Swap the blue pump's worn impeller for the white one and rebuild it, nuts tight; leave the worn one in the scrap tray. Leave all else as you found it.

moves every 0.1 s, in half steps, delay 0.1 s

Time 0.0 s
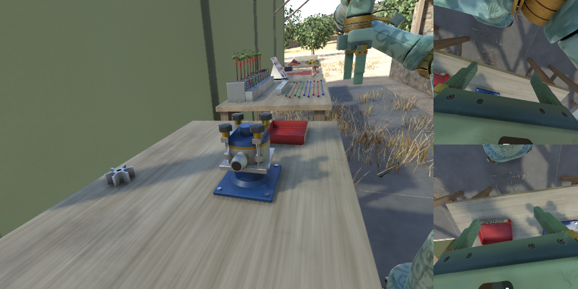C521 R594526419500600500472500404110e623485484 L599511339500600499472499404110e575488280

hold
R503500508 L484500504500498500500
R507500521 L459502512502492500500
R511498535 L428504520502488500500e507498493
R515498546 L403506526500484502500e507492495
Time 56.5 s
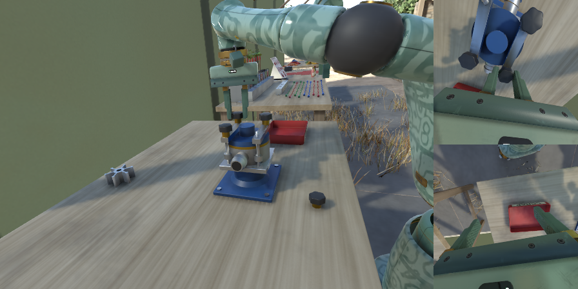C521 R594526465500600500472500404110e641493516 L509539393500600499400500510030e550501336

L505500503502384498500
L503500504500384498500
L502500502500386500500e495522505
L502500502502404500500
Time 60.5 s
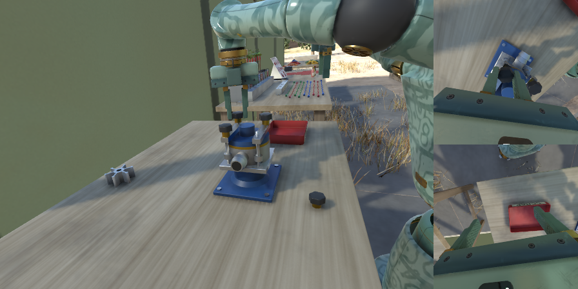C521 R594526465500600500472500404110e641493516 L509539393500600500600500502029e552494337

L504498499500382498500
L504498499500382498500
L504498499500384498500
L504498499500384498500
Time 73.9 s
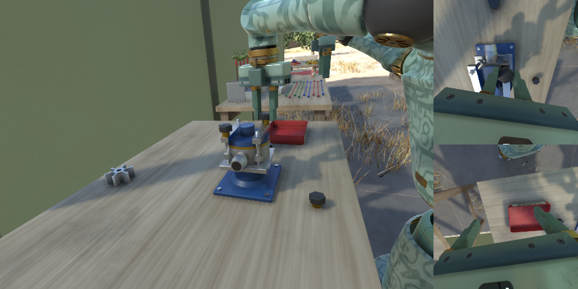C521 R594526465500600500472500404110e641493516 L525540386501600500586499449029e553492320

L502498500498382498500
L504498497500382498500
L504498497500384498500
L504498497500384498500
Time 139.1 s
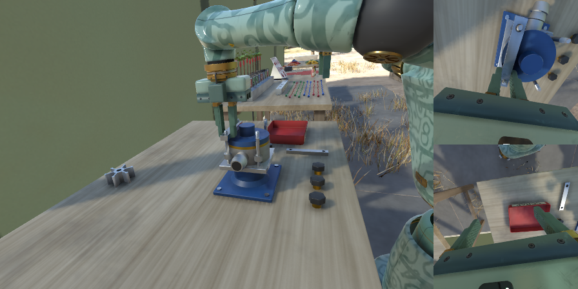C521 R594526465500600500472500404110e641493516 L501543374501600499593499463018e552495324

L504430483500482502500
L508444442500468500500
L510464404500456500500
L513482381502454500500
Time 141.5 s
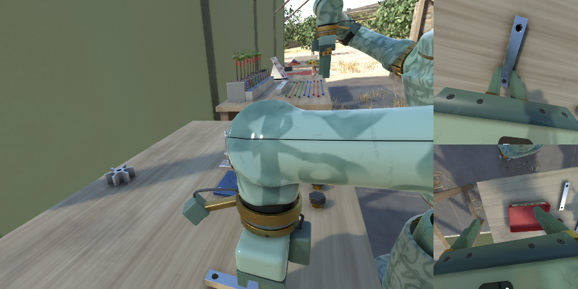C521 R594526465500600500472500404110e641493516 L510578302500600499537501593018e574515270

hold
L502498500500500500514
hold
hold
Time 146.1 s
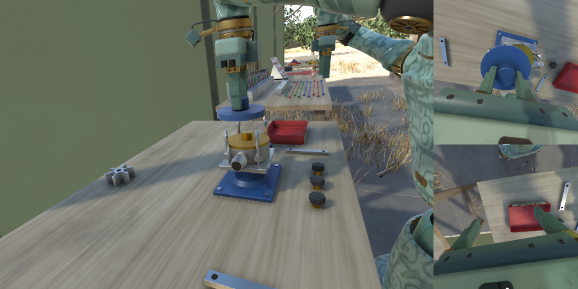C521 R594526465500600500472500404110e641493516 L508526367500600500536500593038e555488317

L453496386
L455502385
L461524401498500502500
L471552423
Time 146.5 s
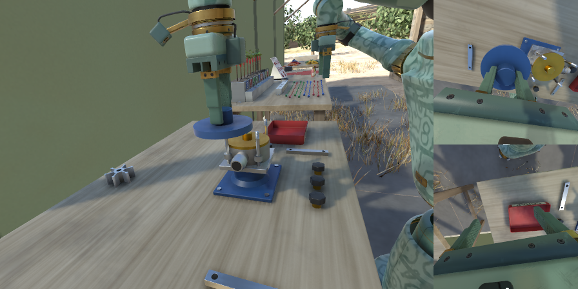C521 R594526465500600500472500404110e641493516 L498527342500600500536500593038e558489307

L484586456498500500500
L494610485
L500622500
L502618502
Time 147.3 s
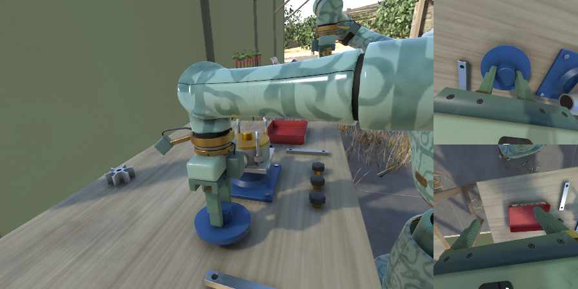C521 R594526465500600500472500404110e641493516 L495570334500600499536501593038e555511295

L502514500
hold
L502498500
hold
L502500500500500500516
hold
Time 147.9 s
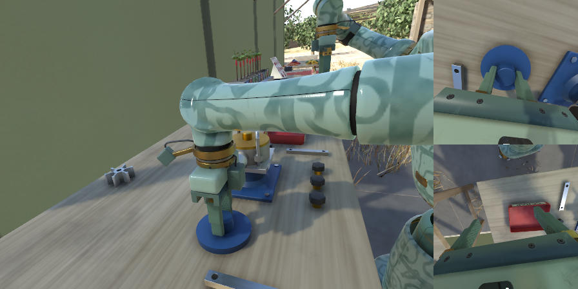C521 R594526465500600500472500404110e641493516 L495574334500600499536501593038e555513295

hold
hold
L500494500
L500472500
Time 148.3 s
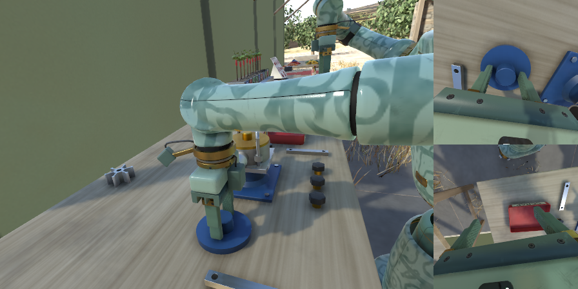C521 R594526465500600500472500404110e641493516 L495574334500600499536501593054e555514295

L502446502
L505418505500500500497
L506398511500500500495
L512394529
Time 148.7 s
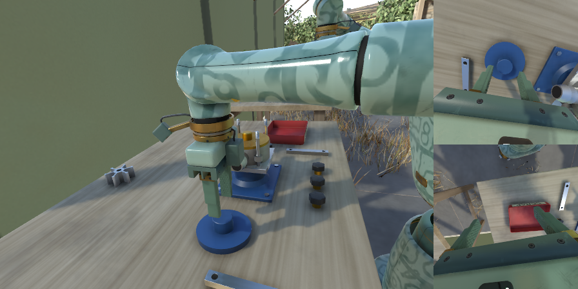C521 R594526465500600500472500404110e641493516 L495560335500600499536501593049e556508296

L521402547
L530418568
L537438586500500500496
L540462597
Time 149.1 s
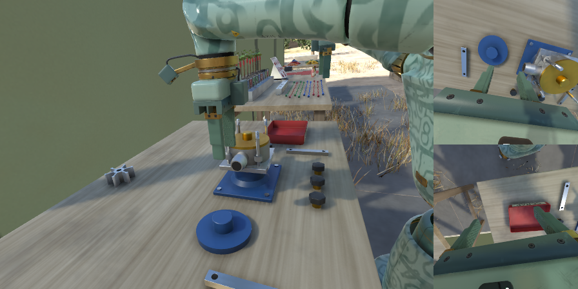C521 R594526465500600500472500404110e641493516 L500540347500600499536501593045e556497302

L543480603
L543494601
L540500593
L531500572
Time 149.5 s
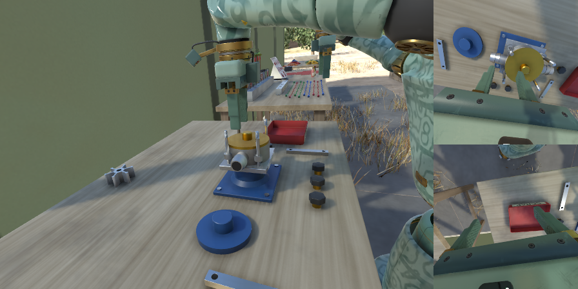C521 R594526465500600500472500404110e641493516 L509537370500600499536501593045e554493313

L521498549502502498497
L511500523
L505500505500500500500
hold
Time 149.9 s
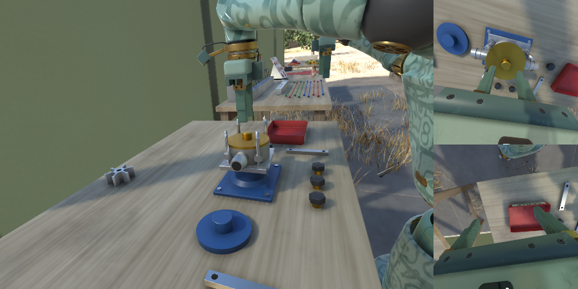C521 R594526465500600500472500404110e641493516 L513537379500600499537501593042e553493320

hold
hold
hold
L500522498
L500544498
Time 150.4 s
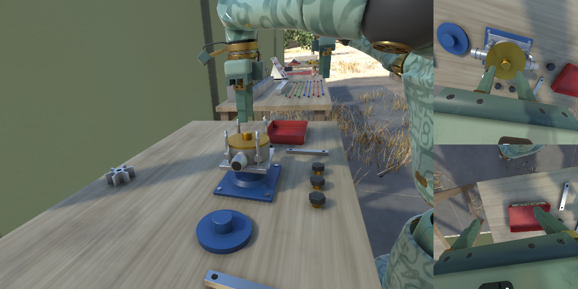C521 R594526465500600500472500404110e641493516 L513537379500600499537501593042e553493320

L500552498
L502546500
L502528500
L500510500500500500460
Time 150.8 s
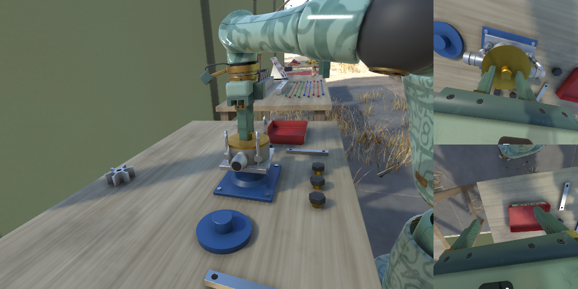C521 R594526465500600500472500404110e641493516 L513548379500600499537501593042e551499318

L502502500500500500460
L502500500500500500470
hold
L502496500
L502478500
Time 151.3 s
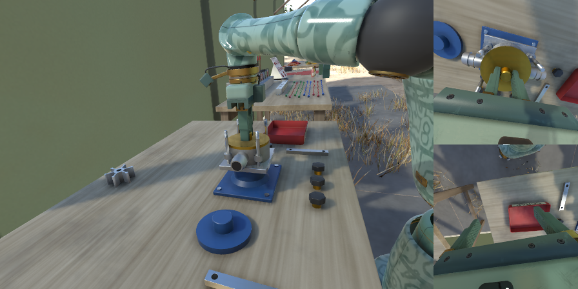C521 R594526465500600500472500404110e641493516 L513549379500600499537501593023e551500318

L502454500
L502438500
L504430499
L503426495
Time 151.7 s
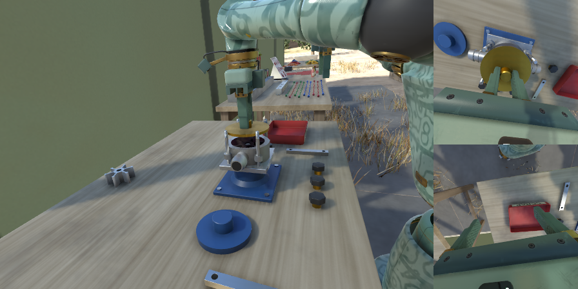C521 R594526465500600500472500404110e641493516 L513539378501600499537501593023e552495320

L506428485
L517436451
L528446417
L533462396
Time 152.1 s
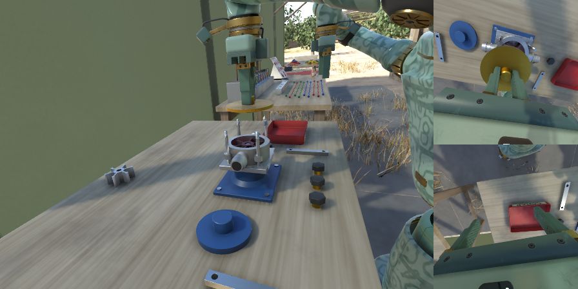C521 R594526465500600500472500404110e641493516 L515525371500600499537501593023e556487317

L535478390500500500500
L536492388
L536502388
L537520392
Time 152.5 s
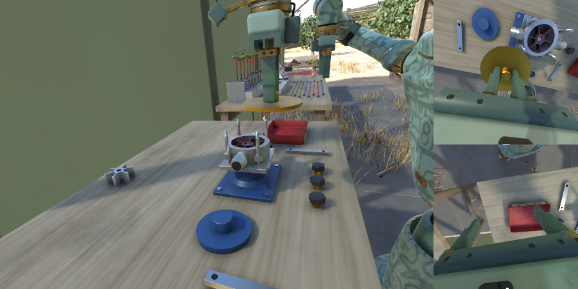C521 R594526465500600500472500404110e641493516 L523522347500600500537500593023e564486296

L534542400
L528568415
L523588434
L514602458
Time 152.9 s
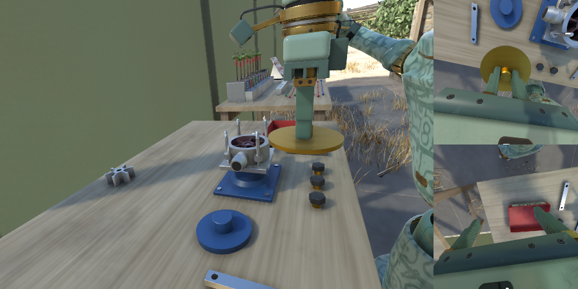C521 R594526465500600500472500404110e641493516 L529534327500600500537500593023e574495276

L507608477
L505610491
L504608497
L502592500
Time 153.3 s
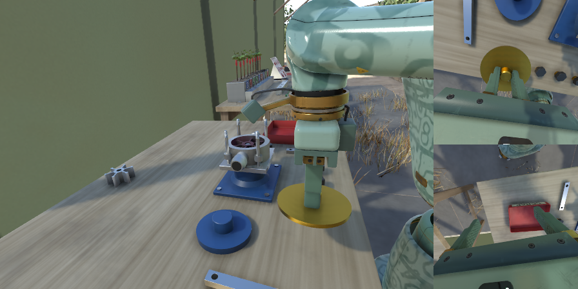C521 R594526465500600500472500404110e641493516 L531559323501600499537500593023e577508269

L502574500
L502550500
L502530500
L500512500
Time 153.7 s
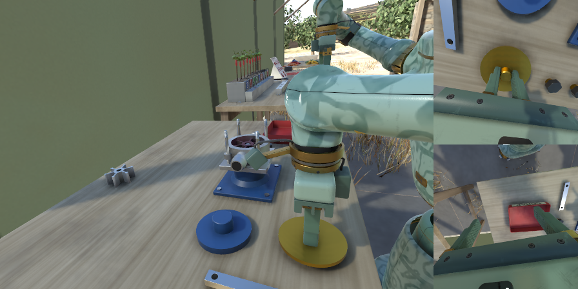C521 R594526465500600500472500404110e641493516 L531574323501600499537500593023e577514268

hold
hold
L502498500
L502500500500500500519
hold
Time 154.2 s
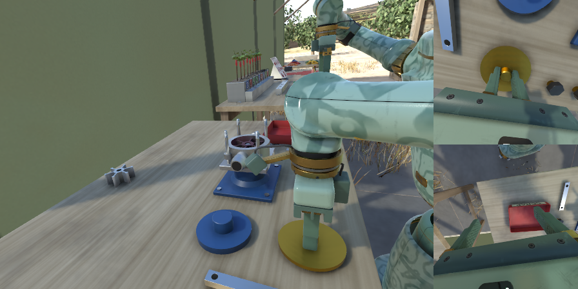C521 R594526465500600500472500404110e641493516 L531575323500600499537500593023e577515268

hold
hold
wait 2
R502496500 L502496500
R504486499e502492498 L502486500500500502500e504494499
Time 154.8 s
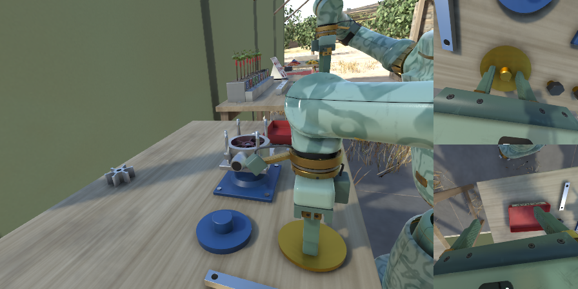C521 R594526465500600500472500404110e641493516 L531575323501600499537500593042e577515268

R504472499500500502500e504478497 L502472500e506486499
R504460499e507464495 L504458499e506474501
R504452499e507456493 L502450500e507468503
R502444500e507450491 L502444500e507464503
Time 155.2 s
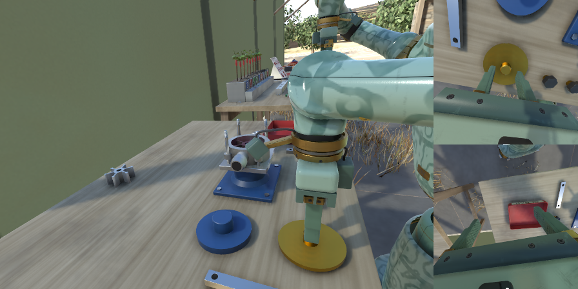C521 R595519465499600500472500404110e642488515 L531568322500600500537501593042e578512268

R500448500e509450491 L500448500e507462503
R502452500e509452491 L500452500e507460503
R502460500e509456493 L500460500e507462503
R500460500e509456493 L502460502e507462503
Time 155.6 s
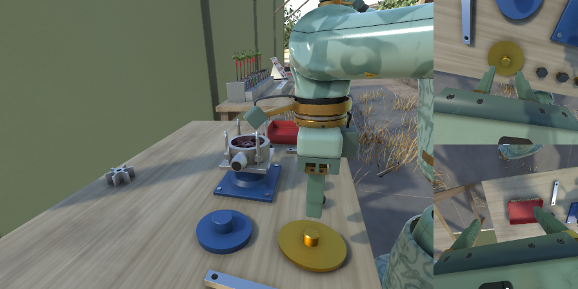C521 R595508465499600500472500404110e644477513 L531556322500600500537501593042e579503269

R500458500e509454493 L502458500e507462503
R502456500e509454493 L500456500e507462503
R502458500e507456493 L500460500e505462505
R500458500e507454493 L500458502e505462505
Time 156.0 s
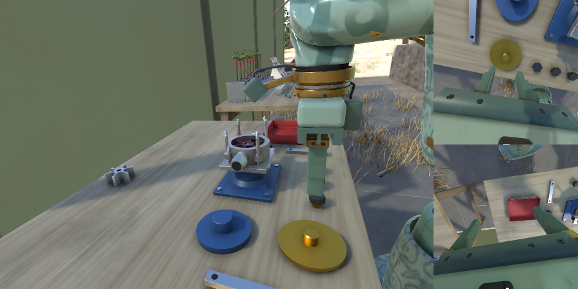C521 R595498465499600500472500404110e646467512 L531547323500600499537501593042e580495270

R498458500e507452491 L500456500e505462505
R498458500e507454491 L500458500e505462505
R500464500e505460493 L500466500e505468505
R498476500500500500500e504466497 L500476500e505472505
